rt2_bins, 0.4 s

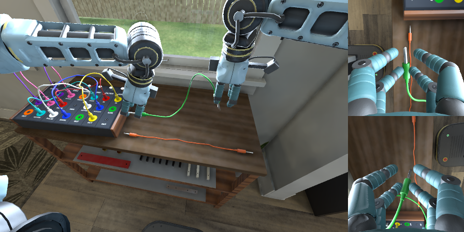R 472 -74 262, 11 -7 -99, -99 10 -12, 23, tips 19 -20 131, 19 19 131, -19 12 133, -19 -13 134. L 424 193 209, 7 32 -94, 100 0 7, 23, tips 18 19 131, 19 -20 132, -19 -11 133, -19 13 134. Base. Camera 132 14 538, 66 12 -75, 18 -98 0

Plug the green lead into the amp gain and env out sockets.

0 137 197 160 165 108 109 202 128 128 128 128 128 128 128 128 128 128 128 128 123 155 179 68 103 204 202 128 128 128 128 128 128 128 133 125 128 123 125 128 128 128
